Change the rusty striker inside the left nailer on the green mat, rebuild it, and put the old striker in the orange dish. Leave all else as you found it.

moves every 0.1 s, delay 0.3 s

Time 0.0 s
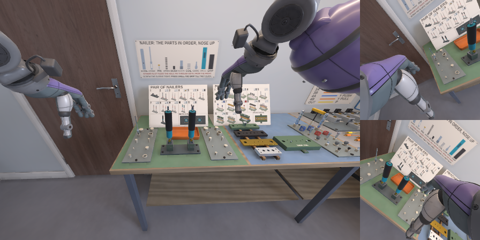C529 R543533338500600500484500599096t515488623i521606624m504606625r487607622e604523283 L430544325500600500516500401096t515512623i521394624m504394625r487393622e392535252 E490529

hold
R500497500 L500497500
R500490499e497497502 L500490500e505502506
R500480499e495493504 L500481499e509500509
R500474500501500500500e494486503 L500474499501500500500e510494509
R500472500e495481502 L500472500e509488508
R500478500e496483501 L500478500e508488506
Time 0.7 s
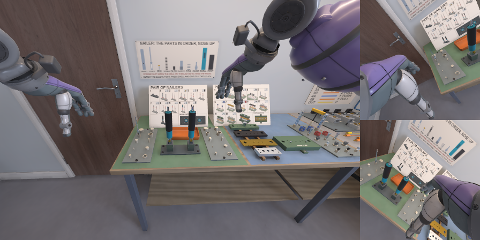C529 R543531338500600500484500599096t515488623i521606624m504606625r487607622e603524284 L430542326500600500516500401096t515512623i521394624m504394625r487393622e394538255 E490529

R500480500e497483500 L500480500e507487504
R500479500e498480499 L500478500e507485504
R500481500e498482499 L500481501e508487504
R500487501e499485498 L500487501499500500500e507491502
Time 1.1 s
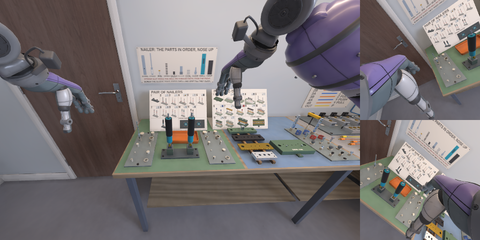C529 R542530340500600501484499599096t515488623i521606624m504606625r487607622e601526287 L430541327500600501516501401096t515512623i521394624m504394625r487393622e397542259 E490529

R500495501499500500500 L500495501e506499501
R500501501 Le504503502
L500502500
hold
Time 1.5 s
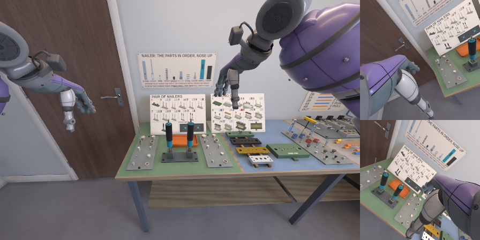C529 R542533343500600500484500599096t515488623i521606624m504606625r487607622e600527288 L430544330500600500516500401096t515512623i521394624m504394625r487393622e400546262 E490529

hold
hold
B506502495
B517506487
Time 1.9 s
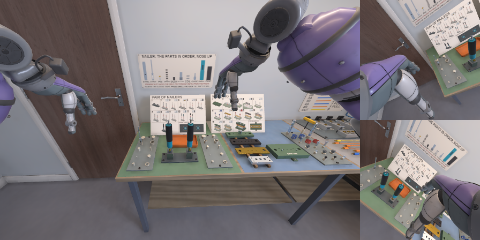C529 R542533343500600500484500599096t515488623i521606624m504606625r487607622e600528288 L430544330500600500516500401096t515512623i521394624m504394625r487393622e400547262 E490529

B531511477
B544515468
B554517460
B559519456
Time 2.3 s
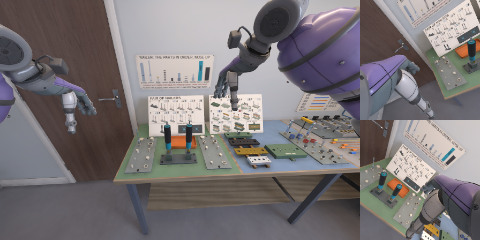C529 R542533343500600500484500599096t515488623i521606624m504606625r487607622e600528289 L429543330500600501516501401096t515512623i521394624m504394625r487393622e399547263 E490528

B561519455
B559519456
B555518459
B546515465
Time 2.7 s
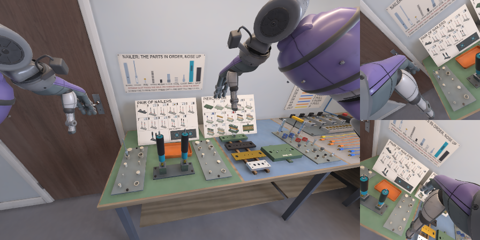C529 R542533343500600500484500599096t515488623i521606624m504606625r487607622e600528288 L430544330500600500516500401096t515512623i521394624m504394625r487393622e400547262 E490529

B535511473
B521507483
hold
hold
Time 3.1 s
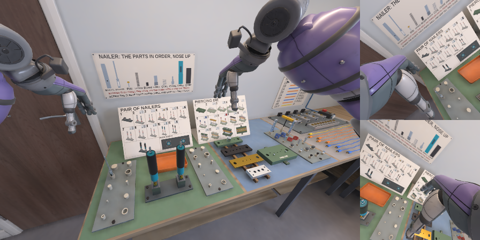C529 R542533343500600500484500599096t515488623i521606624m504606625r487607622e601527287 L430544330500600500516500401096t515512623i521394624m504394625r487393622e401546262 E490529

hold
hold
hold
hold
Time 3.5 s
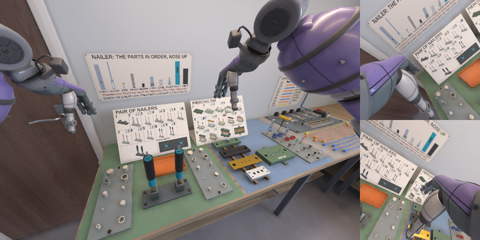C529 R542533343500600500484500599096t515488623i521606624m504606625r487607622e600528289 L430544330500600500516500401096t515512623i521394624m504394625r487393622e400547263 E490529

hold
hold
hold
hold
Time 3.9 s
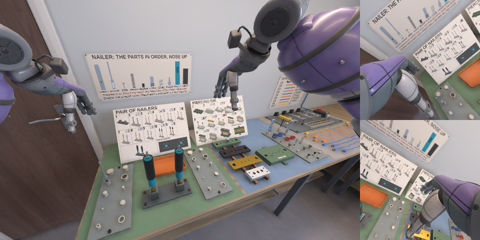C529 R542533343500600500484500599096t515488623i521606624m504606625r487607622e600527288 L430544330500600500516500401096t515512623i521394624m504394625r487393622e400547262 E490529

E510507
E533523
E560541
E575552
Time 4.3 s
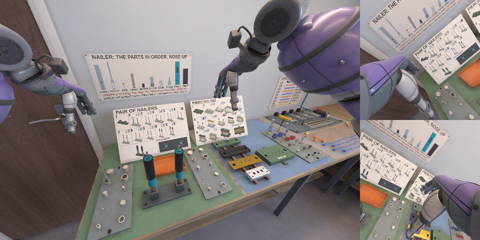C529 R543533343500600500484500599096t515488623i521606624m504606625r487607622e601527288 L430544330500600500516500401096t515512623i521394624m504394625r487393622e400547263 E491529

E568547
hold
hold
hold
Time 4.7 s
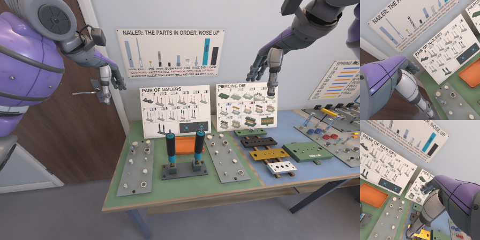C539 R572528330500600500510500599096t515488623i521606624m504606625r487607622e614523262 L460539347500600500489500401096t515512623i521394624m504394625r487393622e414542290 E506539

hold
hold
hold
hold
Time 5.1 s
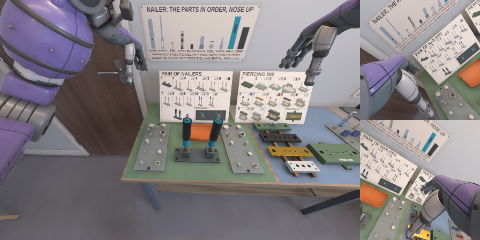C542 R579527325500600500518500598096t515488623i521606624m504606625r487607622e616522255 L469538351500600500482500402096t515512623i521394624m504394625r487393622e419541297 E510542

hold
Li501500500r500505501
Lm501500500r500528499
Li502500500m502500500r501560478
Lr502560452
Lr504536447
Lr502508469
Li501500500r500501490
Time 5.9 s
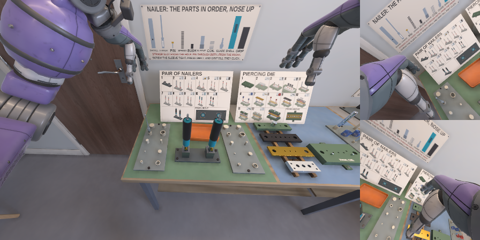C542 R579527325500600500518500598096t515488623i521606624m504606625r487607622e616522255 L469538351500600500482500402096t515512623i523395624m506394625r488451601e419541297 E510542

Lr500500496
hold
Ri498500500m500487500r500495501
Ri496500500m500461491r500472499
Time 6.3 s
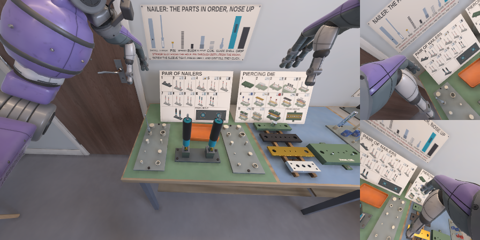C542 R579527325500600500518500598096t515488623i521606624m504606625r487607622e616522255 L469538351500600500482500402096t515512623i524395624m506394625r490461569e419541297 E510542

Ri495500500m501443468r501440477
Rm502453453r502441452
Ri498500500m502476459r505465451
Rm501494478r502491467
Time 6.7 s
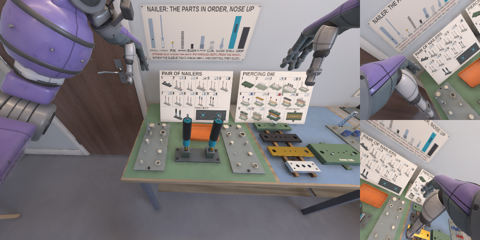C542 R579527325500600500518500598084t515488623i518606624m504568616r485575620e616522255 L469538351500600500482500402096t515512623i524395624m506394625r490460566e419541297 E510542

Rr500499487
Rr500500494
hold
R499503500499501502500
